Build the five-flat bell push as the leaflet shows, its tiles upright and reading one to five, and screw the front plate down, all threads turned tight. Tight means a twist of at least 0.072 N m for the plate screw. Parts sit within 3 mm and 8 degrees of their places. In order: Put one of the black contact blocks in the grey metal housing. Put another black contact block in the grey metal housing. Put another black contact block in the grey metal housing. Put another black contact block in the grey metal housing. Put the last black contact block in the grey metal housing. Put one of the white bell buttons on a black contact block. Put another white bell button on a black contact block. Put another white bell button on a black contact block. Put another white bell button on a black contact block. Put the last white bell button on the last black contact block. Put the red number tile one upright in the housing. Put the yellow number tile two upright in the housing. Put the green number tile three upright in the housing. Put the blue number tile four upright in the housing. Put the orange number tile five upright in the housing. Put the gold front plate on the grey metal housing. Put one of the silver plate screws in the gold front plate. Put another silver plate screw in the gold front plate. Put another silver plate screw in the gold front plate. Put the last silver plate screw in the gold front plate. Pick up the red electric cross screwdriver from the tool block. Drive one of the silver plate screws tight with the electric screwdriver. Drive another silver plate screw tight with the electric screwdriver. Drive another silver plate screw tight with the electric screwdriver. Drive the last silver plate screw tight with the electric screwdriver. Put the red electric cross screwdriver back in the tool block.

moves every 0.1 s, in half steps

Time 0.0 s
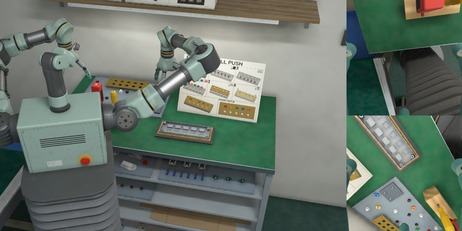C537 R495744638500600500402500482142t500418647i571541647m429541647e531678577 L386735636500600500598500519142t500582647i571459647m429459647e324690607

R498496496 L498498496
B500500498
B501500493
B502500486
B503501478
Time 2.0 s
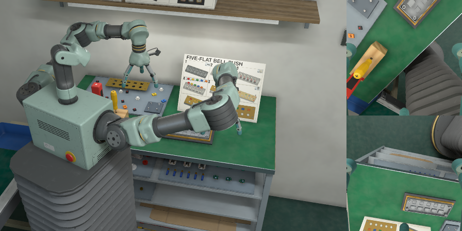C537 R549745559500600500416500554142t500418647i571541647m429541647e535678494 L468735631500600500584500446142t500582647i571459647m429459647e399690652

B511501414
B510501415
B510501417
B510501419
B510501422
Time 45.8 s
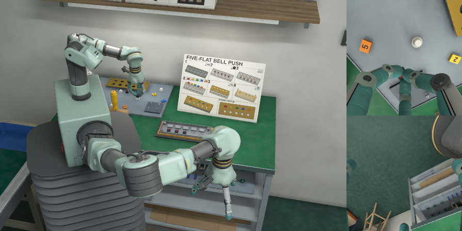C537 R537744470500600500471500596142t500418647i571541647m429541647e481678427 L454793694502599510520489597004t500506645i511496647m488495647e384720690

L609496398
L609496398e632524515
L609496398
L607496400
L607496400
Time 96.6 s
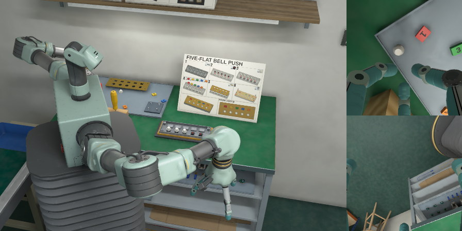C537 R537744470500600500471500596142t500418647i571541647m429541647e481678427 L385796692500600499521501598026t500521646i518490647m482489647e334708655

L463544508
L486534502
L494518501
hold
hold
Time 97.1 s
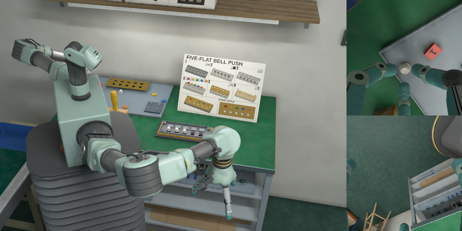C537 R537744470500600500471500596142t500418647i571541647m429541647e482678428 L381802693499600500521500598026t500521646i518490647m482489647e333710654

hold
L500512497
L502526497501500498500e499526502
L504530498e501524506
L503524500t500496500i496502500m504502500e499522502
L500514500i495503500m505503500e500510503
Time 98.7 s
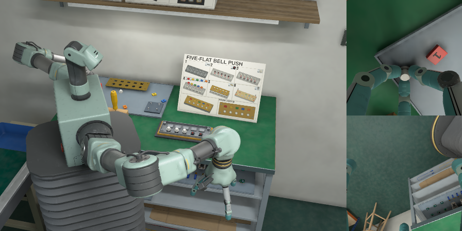C537 R537744470500600500471500596142t500418647i571541647m429541647e482678427 L381807693500600500521500598014t500516646i512493647m487493647e333714655

L501476498
L504456498
L512438496
L542432488
L578440479
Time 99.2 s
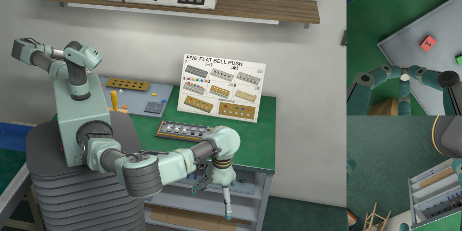C537 R537744470500600500471500596142t500418647i571541647m429541647e482678427 L385797692500600500521500598014t500516646i512493647m487493647e333709654

L610460472e542504554
L627480469
L635492468
L636496466
L636498466
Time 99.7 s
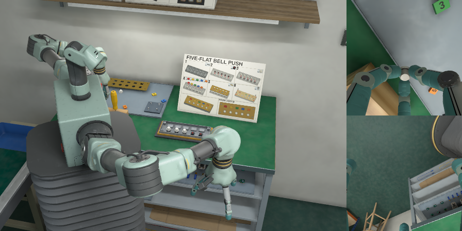C537 R537744470500600500471500596142t500418647i571541647m429541647e482678427 L412794686500600500521500598014t500516646i512493647m487493647e345711668

L636498466
L636498464
L636496464
L634496460
L633496457
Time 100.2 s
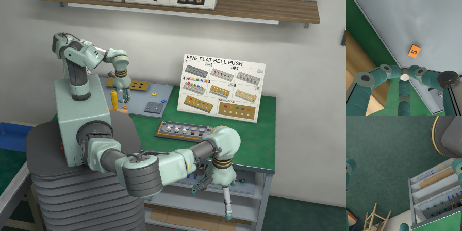C537 R537744470500600500471500596142t500418647i571541647m429541647e481678427 L439794679500600500521500598014t500516646i512493647m487493647e369717684

L632498451
L630498447
L629498442
L626496439e650520520
L625496434
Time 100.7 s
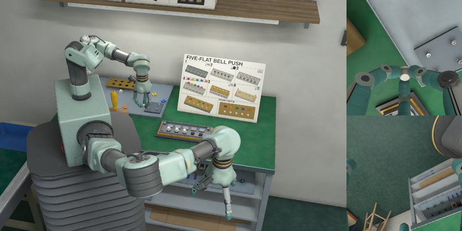C537 R537744470500600500471500596142t500418647i571541647m429541647e481678427 L466794668500600500521500598014t500516646i512493647m487493647e398723692

L622496432
L621498426
L617498424
L615498420
L614496419
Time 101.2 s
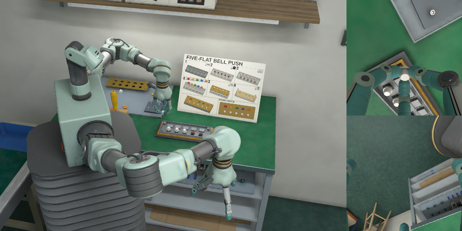C537 R537744470500600500471500596142t500418647i571541647m429541647e481678427 L491794653500600500521500598014t500516646i512493647m487493647e428726690

L614496419
L614496419
L614498419
L612498420
L603504426
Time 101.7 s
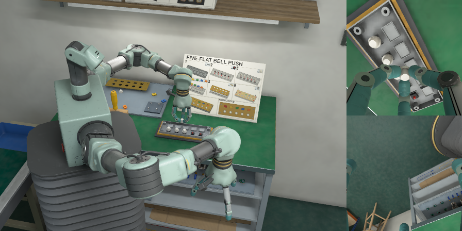C537 R537744470500600500471500596142t500418647i571541647m429541647e481678427 L515794637500600500521500598014t500516646i512493647m487493647e455728678

L589512436
L562524453i496502498m503503498
L537530472
L515526489
hold
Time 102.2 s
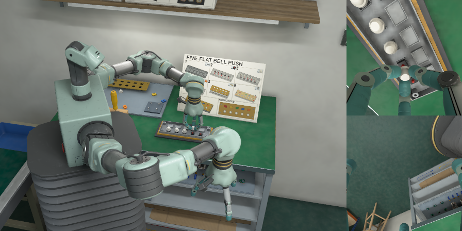C537 R537745470500600500471500596142t500418647i571541647m429541647e481678427 L525799629500600500521500598014t500516647i512493647m487493647e468731669

hold
hold
hold
L497504498
L495512497
L495516497
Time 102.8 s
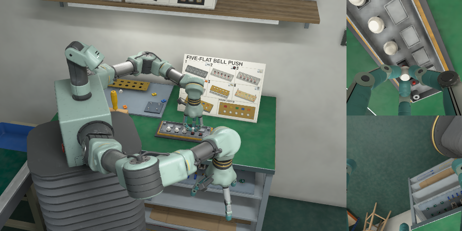C537 R537745470500600500471500596142t500418647i571541647m429541647e481678427 L525800628500600500521500598014t500516647i512493647m487493647e468733668

L497516498
L496514499
L497512500
L497508500
L497506500
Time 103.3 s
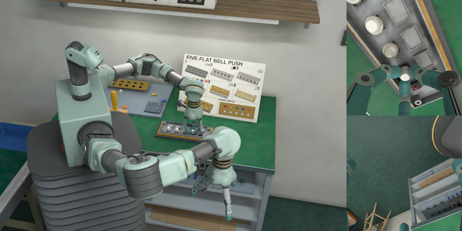C537 R537745470500600500471500596142t500418647i571541647m429541647e481678427 L525803628500600500521500598014t500516647i512493647m487493647e468735668

hold
L497502500i498502499m503501499
Lt500499500i499501500m501500500
Lt500501500i501500500m499500500
Lt500502500i502499500m498499500
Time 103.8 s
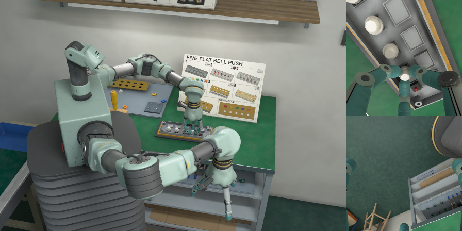C537 R537744470500600500471500596142t500418647i571541647m429541647e481678427 L525804628500600500521500598015t500517647i513493647m486493647e468735668

Lt500504500i503498500m497498500
hold
Lt500501500i503498500m498499500
Lm499499500
hold
L496494502
L498490503
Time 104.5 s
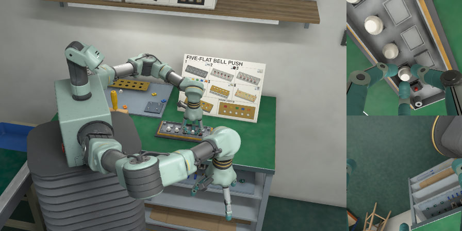C537 R537745470500600500471500596142t500418647i571541647m429541647e481678427 L525804628500600500521500598023t500519647i517491647m483491647e468735668

L498480503e506484499
L496470502t500502500i501499500m499499500
L489456509
L475446522500498500500
L451452546500492500500
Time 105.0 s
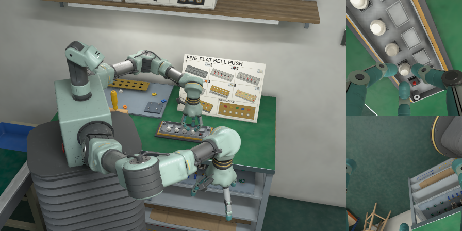C537 R537745469500600500471500596142t500418647i571541647m429541647e481678427 L524798629500600500521500598025t500521647i518490647m482490647e467730670

L426466570500484500500
L408480589500480500500
L399490598498478499500
L396496598498476499500
L396498598499476502500
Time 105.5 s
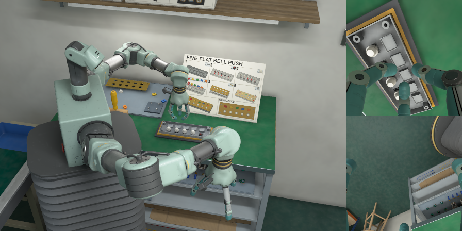C537 R537744470500600500471500596142t500418647i571541647m429541647e481678427 L507794646501600500508500600026t500521647i518490647m482490647e447728683

L396498598499476502500
L398498597499476502500
L396498598500476500500
L398498599500476500500
L396498598502476501500
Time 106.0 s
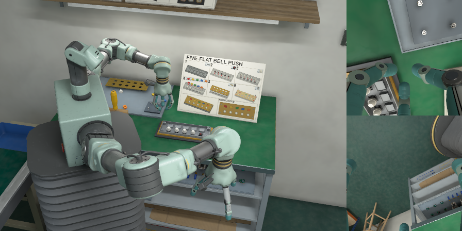C537 R537744470500600500471500596142t500418647i571541647m429541647e481678427 L487794666501600500491500600026t500521647i518490647m482490647e421726691

L396500598502476501500
L398498597500478500500
L398498597500478500500
L398498597500476500500
L398498597500476500500
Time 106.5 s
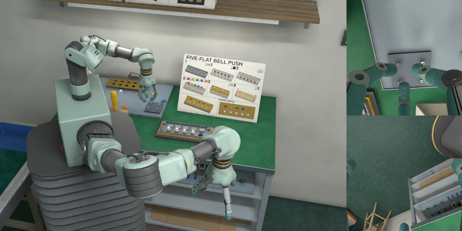C537 R537744470500600500471500596142t500418647i571541647m429541647e481678427 L466794686501600500475500597026t500521647i518490647m482490647e396723692

L396498598500476500500
L396498598502476501500
L398498597502476501500
L398498597502476501500
L398498597500476500500e444490482
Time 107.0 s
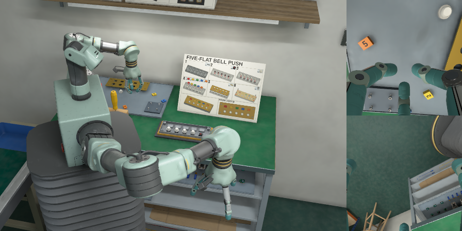C537 R537744470500600500471500596142t500418647i571541647m429541647e481678427 L448794704500600500460500592026t500521647i518490647m482490647e379718688

L400502596500476500500e453494484
L410516586500476500500e466498489
L425528572500476500500e482502495
L451540546502476501500
L471544524502478501500
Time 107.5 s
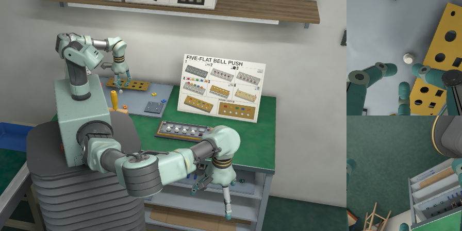C537 R537744470500600500471500596142t500418647i571541647m429541647e481678427 L429798723500600499444501583026t500521647i518490647m482490647e373718686

L490532508502484501500
hold
hold
hold
hold
hold
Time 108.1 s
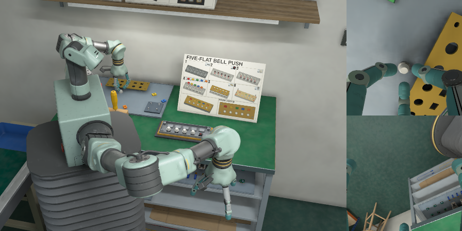C537 R537744470500600500471500596142t500418647i571541647m429541647e481678427 L427803724500600500438500579026t500521647i518490647m482490647e374718686

hold
L500496497
hold
hold
L500498497
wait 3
L498510499
L500522500501500498500
L499526502
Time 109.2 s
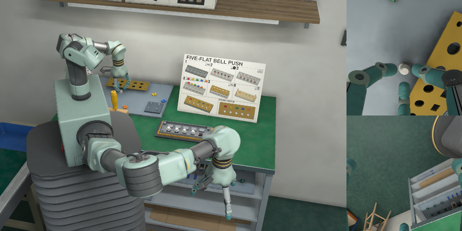C537 R537744470500600500471500596142t500418647i571541647m429541647e481678427 L428804724500600500439500579026t500521647i518490647m482490647e374719686

L500520500t500495500i495503500m504502500
L497512500m505503500
L498506499t500495500i494503500m505503500
Lt500495500i496503500m505503500
Lt500497499i496502498m504502498
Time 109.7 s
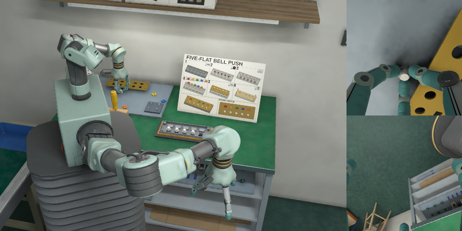C537 R537744470500600500471500596142t500418647i571541647m429541647e481678427 L428807724500600500438500579014t500516647i513493648m487492648e375719687

Lt500497498i495503497m505503497
hold
Lm504502498
L498496499
L498494499
L498490499
L498484499
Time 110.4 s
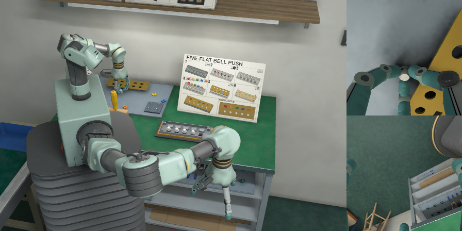C537 R537744470500600500471500596142t500418647i571541647m429541647e481678427 L428807724500600500438500579014t500516646i512493647m487493647e375719687

L500474497
L502454494
L509434487500502500500
L536430462500508500500
L567440437500514500500
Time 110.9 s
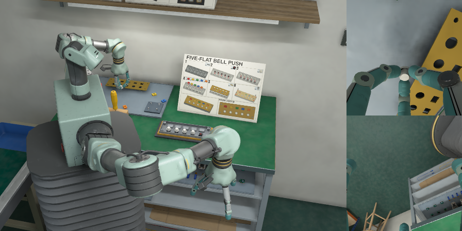C537 R537744470500600500471500596142t500418647i571541647m429541647e481678427 L430798722501600500439500580014t500516646i512493647m487493647e373717686

L592462415500520500500
L604480404500522500500
L607492400499524502500
L607494397500524500500
L607496397500524500500
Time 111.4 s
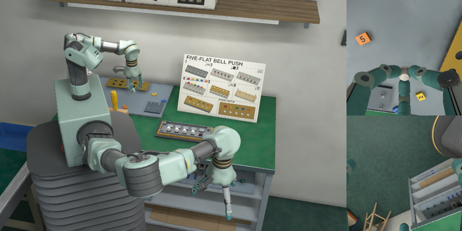C537 R537744470500600500471500596142t500418647i571541647m429541647e481678427 L450794704500600500452500588014t500516646i512493647m487493647e383719689

L607496397500524500500
L609498398498524499500e609522518
L609498398498524499500e616518513
L609496398498524499500
L609496398500524500500
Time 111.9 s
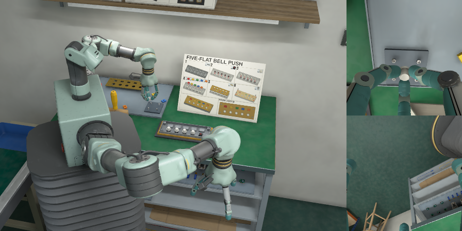C537 R537744470500600500471500596142t500418647i571541647m429541647e481678427 L472794683500600500468500595014t500516646i512493647m487493647e403723692

L609496398500524500500
L609496398500524500500
L609496398501524498500
L609496398501524498500
L609498398500524497500
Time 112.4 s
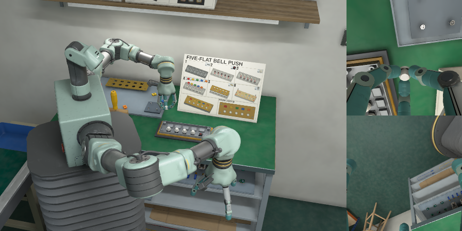C537 R537744470500600500471500596142t500418647i571541647m429541647e481678427 L495794663500600500484500599014t500516646i512493647m487493647e430727689

L609498398498524499500
L607498400498524499500
L606496398500524500500
L606496398501524498500
L606498398501524498500
